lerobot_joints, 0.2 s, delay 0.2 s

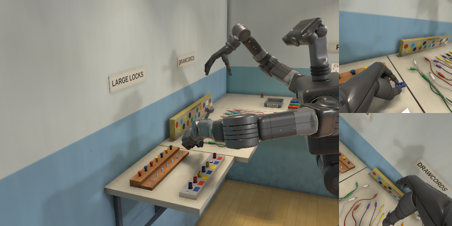R joints 118 60 -63 106 -96 102 -137, 480 -294 325, 0 0 -100, 100 0 0, 96, tips 15 -12 123, 21 106 124, 4 106 125, -13 107 122, -28 104 102. L joints 103 41 -108 103 88 -20 56, 527 10 57, -22 -62 -75, -94 34 -1, 2, tips 15 -34 125, 16 -59 126, 7 -44 66, -10 -42 59, -21 -41 53. Torso joints 177. Base. Camera 266 1295 583, 28 -92 -28, -96 -28 -4
{"right_j1.pos": 118.2, "right_j2.pos": 59.7, "right_j3.pos": -63.5, "right_j4.pos": 106.0, "right_j5.pos": -96.4, "right_j6.pos": 102.2, "right_j7.pos": -136.6, "right_grip.pos": 100, "right_thumb_x.pos": 14.9, "right_thumb_y.pos": -12.1, "right_thumb_z.pos": 123.1, "right_index_x.pos": 21.1, "right_index_y.pos": 105.7, "right_index_z.pos": 124.2, "right_middle_x.pos": 3.9, "right_middle_y.pos": 106.3, "right_middle_z.pos": 125.3, "right_ring_x.pos": -12.5, "right_ring_y.pos": 106.7, "right_ring_z.pos": 121.6, "right_little_x.pos": -28.2, "right_little_y.pos": 104.4, "right_little_z.pos": 102.2, "left_j1.pos": 103.3, "left_j2.pos": 41.2, "left_j3.pos": -108.1, "left_j4.pos": 103.0, "left_j5.pos": 88.2, "left_j6.pos": -20.4, "left_j7.pos": 56.4, "left_grip.pos": 3, "left_thumb_x.pos": 15.4, "left_thumb_y.pos": -33.9, "left_thumb_z.pos": 125.0, "left_index_x.pos": 15.6, "left_index_y.pos": -58.6, "left_index_z.pos": 126.1, "left_middle_x.pos": 6.9, "left_middle_y.pos": -44.2, "left_middle_z.pos": 66.1, "left_ring_x.pos": -9.8, "left_ring_y.pos": -42.1, "left_ring_z.pos": 58.7, "left_little_x.pos": -21.3, "left_little_y.pos": -40.7, "left_little_z.pos": 53.1, "t1.pos": 177.5, "forward.pos": 0.0, "left.pos": 0.0, "turn_left.pos": 0.0}

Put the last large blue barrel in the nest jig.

{"right_j1.pos": 118.3, "right_j2.pos": 59.7, "right_j3.pos": -63.5, "right_j4.pos": 106.0, "right_j5.pos": -96.4, "right_j6.pos": 102.3, "right_j7.pos": -136.6, "right_grip.pos": 100, "right_thumb_x.pos": 14.9, "right_thumb_y.pos": -12.0, "right_thumb_z.pos": 123.1, "right_index_x.pos": 21.1, "right_index_y.pos": 105.6, "right_index_z.pos": 124.3, "right_middle_x.pos": 3.9, "right_middle_y.pos": 106.3, "right_middle_z.pos": 125.3, "right_ring_x.pos": -12.6, "right_ring_y.pos": 106.7, "right_ring_z.pos": 121.6, "right_little_x.pos": -28.2, "right_little_y.pos": 104.3, "right_little_z.pos": 102.2, "left_j1.pos": 107.3, "left_j2.pos": 42.3, "left_j3.pos": -109.8, "left_j4.pos": 106.2, "left_j5.pos": 85.7, "left_j6.pos": -21.4, "left_j7.pos": 50.1, "left_grip.pos": 0, "left_thumb_x.pos": 16.2, "left_thumb_y.pos": -42.3, "left_thumb_z.pos": 122.9, "left_index_x.pos": 16.8, "left_index_y.pos": -50.9, "left_index_z.pos": 123.7, "left_middle_x.pos": 6.8, "left_middle_y.pos": -44.2, "left_middle_z.pos": 66.2, "left_ring_x.pos": -9.9, "left_ring_y.pos": -42.0, "left_ring_z.pos": 58.3, "left_little_x.pos": -21.0, "left_little_y.pos": -40.8, "left_little_z.pos": 52.7, "t1.pos": 177.0, "forward.pos": -0.1, "left.pos": 0.0, "turn_left.pos": 0.0}
